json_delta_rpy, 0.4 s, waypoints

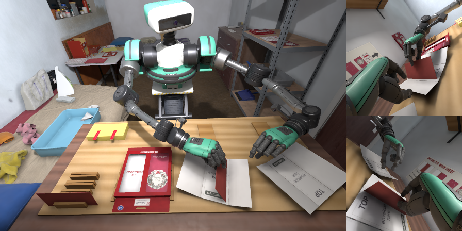R 692 162 82, 34 50 -80, 26 76 59, 3, tips 15 34 125, 15 60 126, 7 44 67, -10 40 60, -22 40 54. L 663 291 94, 25 -52 -82, -36 74 -58, 16, tips 15 -25 125, 15 -69 125, 7 -43 74, -10 -40 66, -22 -39 59. Base. Camera 1010 29 542, -80 -3 -60, 0 100 -5

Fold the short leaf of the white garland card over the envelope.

{"right": {"position": {"x": 0.5, "y": 1.1, "z": 2.4}, "grip": 0.04, "thumb": {"thumb_x": 0.1, "thumb_y": -0.5, "thumb_z": 0.0}, "index": {"index_x": -0.2, "index_y": 0.5, "index_z": 0.0}, "middle": {"middle_x": -0.2, "middle_y": -0.2, "middle_z": 5.3}, "ring": {"ring_x": 0.0, "ring_y": 0.0, "ring_z": 3.8}, "little": {"little_x": 1.0, "little_y": -0.8, "little_z": 3.0}}, "left": {"position": {"x": 0.0, "y": -0.1, "z": 0.1}, "grip": 0.16, "thumb": {"thumb_x": -0.2, "thumb_y": 0.5, "thumb_z": -0.1}, "index": {"index_x": -0.1, "index_y": -0.2, "index_z": 0.0}, "middle": {"middle_x": 0.0, "middle_y": 0.0, "middle_z": 0.1}, "ring": {"ring_x": 0.0, "ring_y": 0.0, "ring_z": 0.1}, "little": {"little_x": 0.2, "little_y": 0.0, "little_z": 0.1}}, "base": {"forward": 0.0, "left": -0.1, "turn_left": 0.0}}
